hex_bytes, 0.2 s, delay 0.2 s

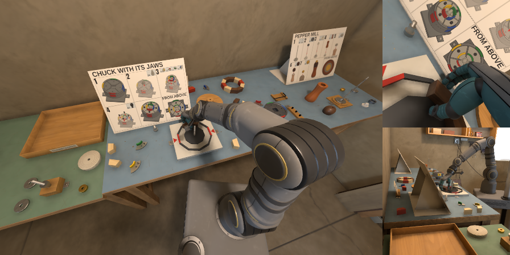R -19 539 414, 0 100 -1, -57 0 82, 45, tips 12 10 105, 18 68 105, 3 68 106. Base. Camera 1430, 0 81 59, 100 0 0

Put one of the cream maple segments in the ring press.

8D38106F78027FF873700800800800800800800800800800800800800
